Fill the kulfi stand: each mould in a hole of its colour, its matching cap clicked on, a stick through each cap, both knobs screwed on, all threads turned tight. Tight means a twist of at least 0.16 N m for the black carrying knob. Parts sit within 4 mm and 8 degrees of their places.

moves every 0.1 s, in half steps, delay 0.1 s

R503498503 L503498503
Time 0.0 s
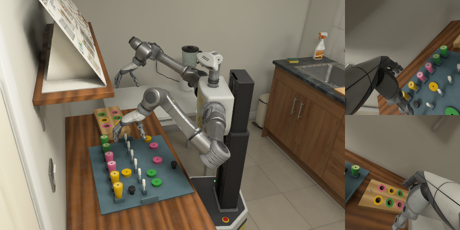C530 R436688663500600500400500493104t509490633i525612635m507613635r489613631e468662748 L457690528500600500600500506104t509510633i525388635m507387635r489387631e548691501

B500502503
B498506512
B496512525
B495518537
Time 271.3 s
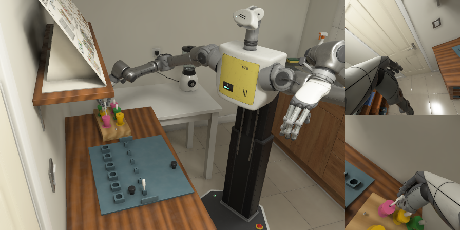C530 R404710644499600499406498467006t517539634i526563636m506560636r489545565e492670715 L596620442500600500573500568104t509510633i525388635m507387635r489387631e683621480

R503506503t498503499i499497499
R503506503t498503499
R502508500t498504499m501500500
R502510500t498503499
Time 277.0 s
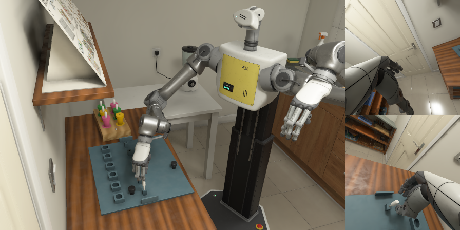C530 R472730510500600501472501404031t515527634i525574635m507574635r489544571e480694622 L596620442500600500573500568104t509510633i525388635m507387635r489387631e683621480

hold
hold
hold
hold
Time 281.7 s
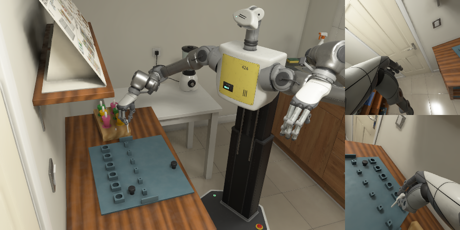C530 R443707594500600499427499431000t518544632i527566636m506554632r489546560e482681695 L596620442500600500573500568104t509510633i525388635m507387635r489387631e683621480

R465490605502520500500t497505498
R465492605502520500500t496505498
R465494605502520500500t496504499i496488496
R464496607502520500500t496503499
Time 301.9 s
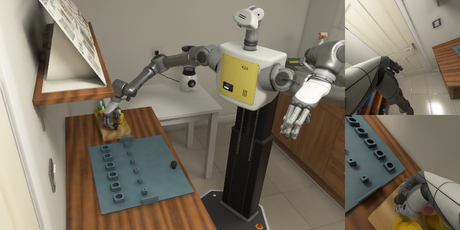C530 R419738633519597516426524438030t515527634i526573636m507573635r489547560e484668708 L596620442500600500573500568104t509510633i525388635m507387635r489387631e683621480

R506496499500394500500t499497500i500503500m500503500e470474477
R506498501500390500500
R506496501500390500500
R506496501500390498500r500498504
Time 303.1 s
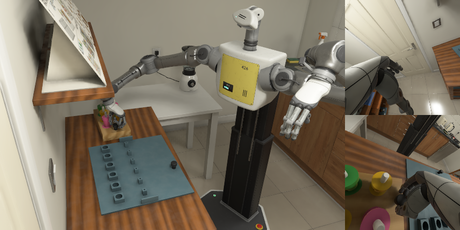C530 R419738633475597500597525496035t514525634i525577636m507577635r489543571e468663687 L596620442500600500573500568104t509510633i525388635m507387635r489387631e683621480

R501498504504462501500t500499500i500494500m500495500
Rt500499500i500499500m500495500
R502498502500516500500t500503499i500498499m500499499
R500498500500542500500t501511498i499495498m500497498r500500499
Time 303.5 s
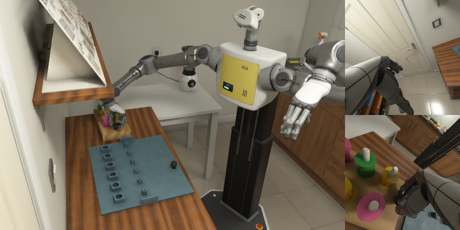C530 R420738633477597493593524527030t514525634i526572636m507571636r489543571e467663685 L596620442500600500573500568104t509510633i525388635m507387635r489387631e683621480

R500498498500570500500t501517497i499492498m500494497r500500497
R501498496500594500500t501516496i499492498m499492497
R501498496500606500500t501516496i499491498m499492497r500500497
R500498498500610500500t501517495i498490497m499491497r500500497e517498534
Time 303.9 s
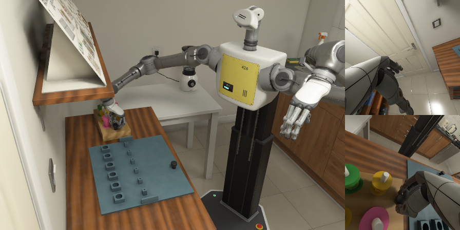C530 R419738633476597505595524480027t515528634i526571635m507572635r489543569e469664688 L595620442500600500573500568104t509510633i525388635m507387635r489387631e683621480

R498498498498610502500t501517495r500500497
R498500500498610502500t501517496r500500497
R498498502498610502500t501517496r500501497
R496498501500610502500t501517496i499491498m500493498r500501497
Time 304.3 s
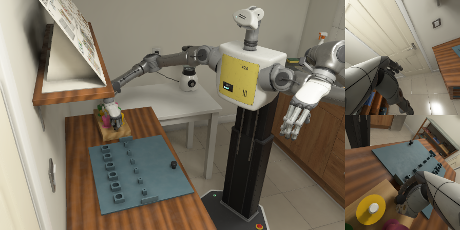C530 R419738633488597522550525417026t515528634i526570635m506571635r489543565e473663696 L596620442500600500573500568104t509510633i525388635m507387635r489387631e683621480

R497500503500610502500t501517496r500501497
R497498503498610502500t501517496r500501498
R499500506500610502500t500516495m500492497
R499500506500608502500t500516496r500502499
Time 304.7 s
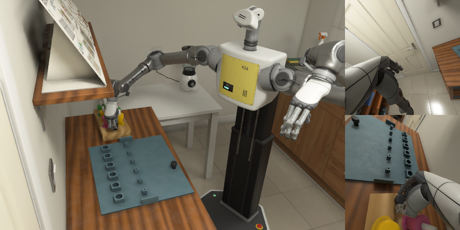C530 R419738633508597524473525407026t515529634i526571636m506572635r489545561e479662705 L596620442500600500573500568104t509510633i525388635m507387635r489387631e683621480

R501500504500590502500t500516496i498490497m500491497
R501500504500566502500t500516496
R502500502502538502500t500516496
R503498503502514500500t500516495
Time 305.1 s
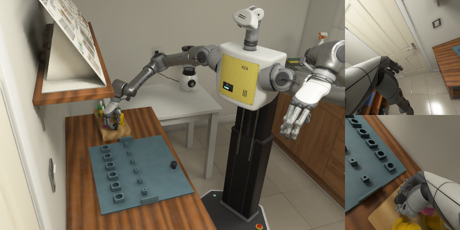C530 R418738633520597513421524444026t515529634i526571636m507571635r489547560e484667708 L596620442500600500573500568104t509510633i525388635m507387635r489387631e683621480

Rt500516495m500492497
Rt500516495
Rt500514497i499492498m500493498
Rt500506499i499497499m500497499
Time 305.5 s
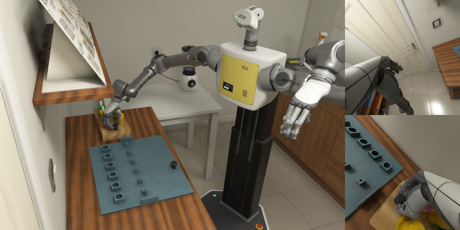C530 R418738633521597512418524449026t515529634i526571636m507571635r489547560e484668708 L595620442500600500573500568104t509510633i525388635m507387635r489387631e683621480

R504498501502498500500t500499500i500501500m499500500
R504500501500482500500m500501500
R504500501500460500500t500499500
R506498499500432500500t500499500i500501500m501501500
R506498499500406500500t500498500i500502500m500502500
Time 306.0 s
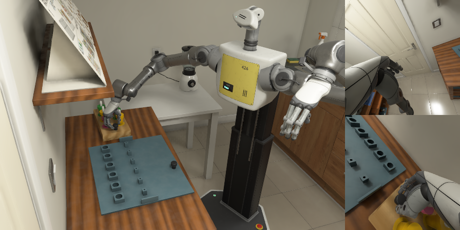C530 R419739633518597516426524437030t515527634i526573636m506573635r489547560e483666708 L596620442500600500573500568104t509510633i525388635m507387635r489387631e683621480

R506498499500394500500t500497500i500503500m500503500e470474477
R506498499500390498500t500498500m500503500
R506496499500390498500
R506496501498390498500
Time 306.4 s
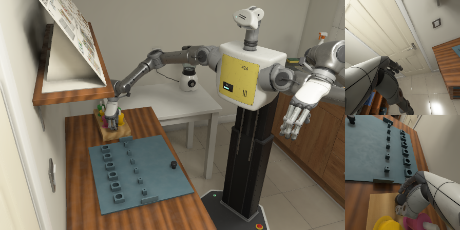C530 R419739633502597525489525404035t514525634i526576636m507577635r489547560e478660704 L596620442500600500573500568104t509510633i525388635m507387635r489387631e683621480

R506496501498390498500m500499500r500498505
R506496501500388500500i499500500m500499500r500497507
R505496503500390500500r500497507
R505496505502390498500r500499506
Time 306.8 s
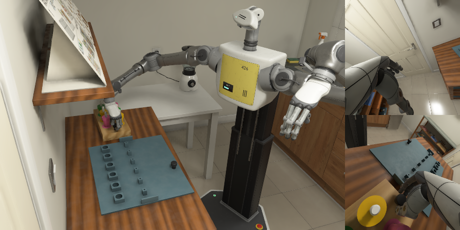C530 R419739633483597518563524427036t514524634i526577636m507577635r489545565e472662695 L595620442500600500573500568104t509510633i525388635m507387635r489387631e683621480

R505498505502390498500
R503498505502392500500t500501500i500498500m500499500r500500503
R501498504502410500500t501504500i500494500m500495500
R501496504502434500500t501507500i500494500m500495500
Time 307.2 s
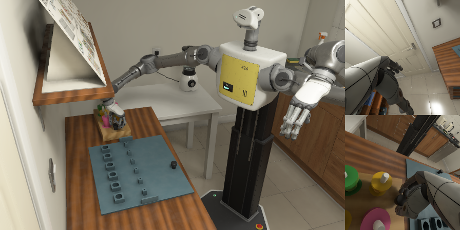C530 R419739633475597500597525496036t514525634i525576636m507576635r489543571e468663687 L596620442500600500573500568104t509510633i525388635m507387635r489387631e683621480

R502496502502462500500i500494500m500495500
R502498502t500499500i500499499m500494500
R502500500502514500500t500505499i500495499m500497499
R502500500502540500500t501512497i499493498m500495498r500500497
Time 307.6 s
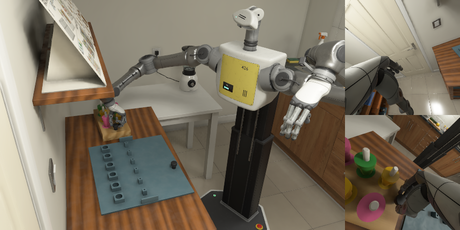C530 R420738633477597493593524527029t515527635i526572636m507572636r489543571e467662685 L596620442500600500573500568104t509510633i525388635m507387635r489387631e683621480

R500498498500570500500t502519495i499490497m500493496
R500498498500594500500t502517496i499492498r500500497
R500498498500608500500t502518496i499491498r500500497e514498528
R498498498498612500500t501518496r500500497
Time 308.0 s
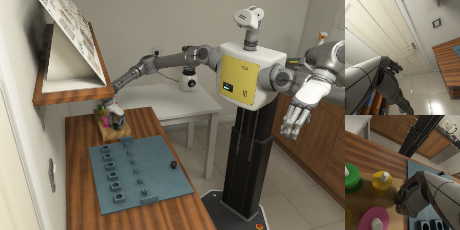C530 R420739633476597506595524481027t515528634i526571635m507571635r489543569e468663687 L596620442500600500573500568104t509510633i525388635m507387635r489387631e683621480

R498498500498610502500t501517495r500500497
R498500500500610502500t501517495i498491497r500501497
R498500502500610502500t501517495r500501497
R498500502498610502500t501517495r500501497
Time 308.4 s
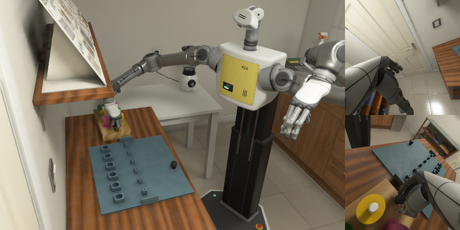C530 R419738633488597522550525417026t515528634i526571636m507571635r489544565e473662696 L596620442500600500573500568104t509510633i525388635m507387635r489387631e683621480

R497498503498610502500t501517496r500501497
R499500504500610502500t501517496
R499500504500610502500t501516496r500501499
R499500504500608502500t501516496r500502499
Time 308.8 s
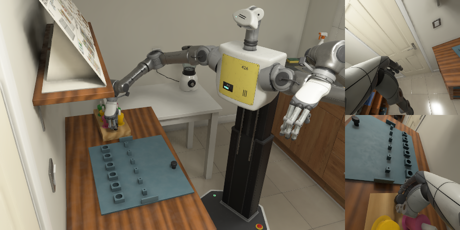C530 R419739633508597524473525407026t515529634i526571635m507572635r489545561e479661705 L596620442500600500573500568104t509510633i525388635m507387635r489387631e683621480

R501500504500590502500t501516496
R503498505500568502500t501514496i498491498m500493498r500501500
R503498503500538502500t500506499i499496499m500497499r500499500
R504500501t500499500i500500499m500500499
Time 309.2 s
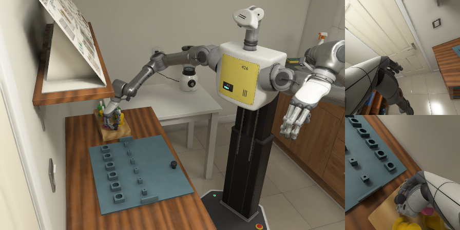C530 R419738633520597514421525444027t515529634i526572636m507572635r489547560e483666708 L596620442500600500573500568104t509510633i525388635m507387635r489387631e683621480

R504500501502484500500i500501500m500501500r500499500
R504500499502460500500t500499500
R506498499500432500500t500499500i500501500m500501500
R506498499500406500500t500498500i500501500m500502500
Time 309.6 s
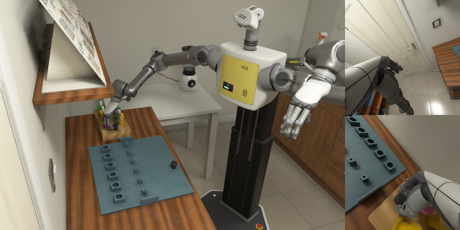C530 R419739633517597517430525433030t515527634i526574636m507574635r489546560e482663708 L596620442500600500573500568104t509510633i525388635m507387635r489387631e683621480

R506498499500394500500t500497500i500503500m500503500
R506496499500392500500
R506496501498390498500i500501500
R506496501498390498500r500499505
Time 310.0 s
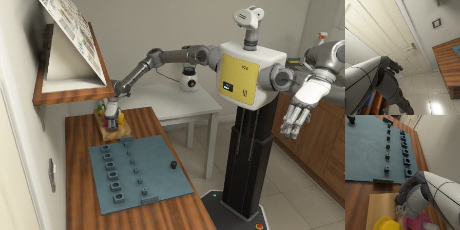C530 R419739633502597525488525404035t514525634i526576636m507577635r489546560e477658704 L596620442500600500573500568104t509510633i525388635m507387635r489387631e683621480

R506496501500388498500r500499506
R506496501500388498500r500499507
R505496503500390498500r500499506
R505498505502390500500t500501500
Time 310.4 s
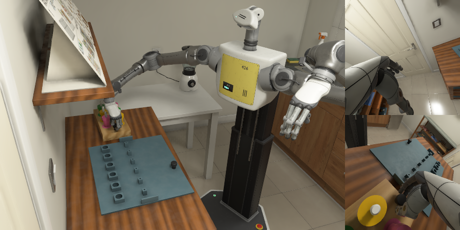C530 R419739633482597516571524433036t514524634i526576636m507577635r489544567e470661692 L595620442500600500573500568104t509510633i525388635m507387635r489387631e683621480

R505498505502390500500r500499503
R503496505502392500500i499498500m500499500
R501496504502410500500t501504500i499494500m500496500
R501498504502434498500t501505500m500492500
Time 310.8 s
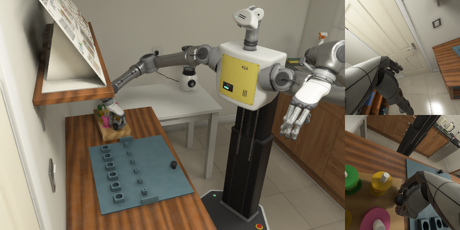C530 R419739633475597500597525496035t514525634i526576636m507577635r489543571e468661687 L596620442500600500573500568104t509510633i525388635m507387635r489387631e683621480

R501498504502462498500i500494500m500495500
R502498502502488500500t500499500i500499500m500495500
R502500500502516502500t500506499i500496499m500498499
R502500498502540500500t501513497i499493498m500495498r500501497
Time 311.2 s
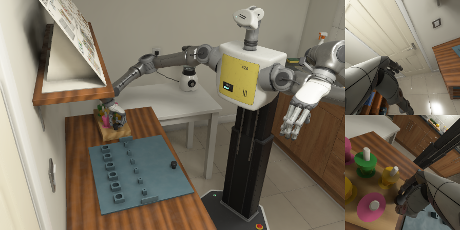C530 R420739633477597493593524527029t515526635i526572636m507572636r489543571e467661685 L596620442500600500573500568104t509510633i525388635m507387635r489387631e683621480

R500498498500570500500t502520495i499491497m500493497r500500497
R500498498500594500500t502519495r500500497
R500498498500606500500t502519495i499490497m499492497r500500497
R498498498498610502500t502518495r500500497
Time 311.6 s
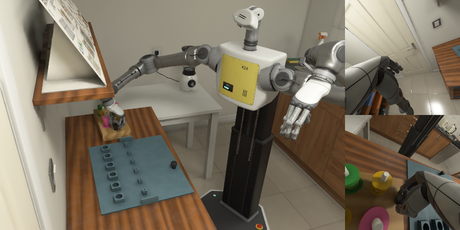C530 R419739633476597506595524481027t515528634i526571635m507571635r489543568e468662687 L595620442500600500573500568104t509510633i525388635m507387635r489387631e683621480

R498498498498610502500t502518495r500500497e521492544
R498498500500610502500t502518495r500501497
R498498502500610502500t502518495r500501497
R498498502498610502500t502518495r500501497
